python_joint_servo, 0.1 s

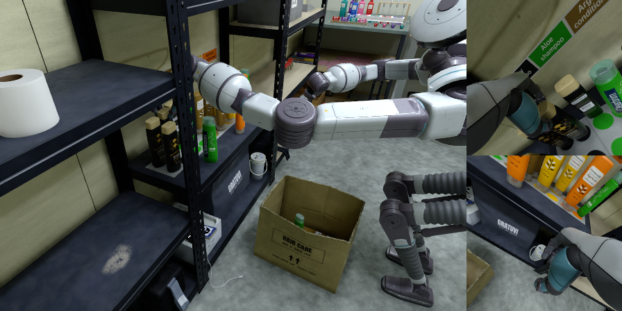R joints 98 58 -69 119 46 -76 61, 716 -224 578, -15 0 -99, 99 -1 -15, 51, tips 21 22 153, 30 93 155, 6 94 155. L joints 126 32 -70 55 49 -62 22, 1118 341 800, 14 21 -97, -99 0 -15, 31, tips 21 -31 153, 30 -83 154, 5 -83 154. Torso joints 165. Base. Camera 350 1212 1339, 38 -74 -55, -89 -46 0
right.servo_j([1.712, 1.015, -1.202, 2.083, 0.806, -1.334, 1.066])
right.gripper.move(0.051)
right.move_thumb(0.021, 0.022, 0.153)
right.move_index(0.030, 0.093, 0.155)
right.move_middle(0.006, 0.094, 0.155)
left.servo_j([2.199, 0.566, -1.230, 0.968, 0.849, -1.077, 0.392])
left.gripper.move(0.031)
left.move_thumb(0.021, -0.031, 0.153)
left.move_index(0.030, -0.083, 0.154)
left.move_middle(0.005, -0.083, 0.154)
torso.move(0.165)
base.move(0.000, 0.000, 0.000)

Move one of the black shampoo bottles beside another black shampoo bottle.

right.servo_j([1.712, 1.015, -1.202, 2.084, 0.806, -1.333, 1.067])
left.servo_j([2.199, 0.567, -1.231, 0.974, 0.846, -1.075, 0.393])
left.gripper.move(0.016)
left.move_thumb(0.023, -0.058, 0.145)
left.move_index(0.030, -0.066, 0.149)
left.move_middle(0.006, -0.075, 0.151)
